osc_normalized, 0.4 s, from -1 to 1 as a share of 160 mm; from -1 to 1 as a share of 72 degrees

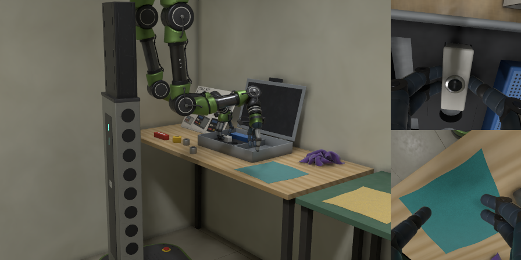R 429 -313 133, 1 1 -100, 26 97 1, 66, tips 0 -42 145, 12 41 147, -12 41 147. L 555 224 47, 0 0 -100, 97 24 0, 28, tips 0 22 144, 12 -23 146, -12 -23 146. Base. Camera -717 -2191 712, 40 89 -23, 91 -41 0

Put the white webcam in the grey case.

[0.000, 0.000, 0.000, 0.000, 0.000, 0.000, -0.05, 0.000, 0.000, 0.000, 0.000, 0.000, 0.000, 0.000, 0.000, 0.000, -0.004, -0.002, -0.046, 0.000, 0.000, 0.000, 0.79, 0.000, 0.000, 0.000, 0.000, 0.000, 0.000, 0.000, 0.000, 0.000, 0.000, 0.000, 0.000]
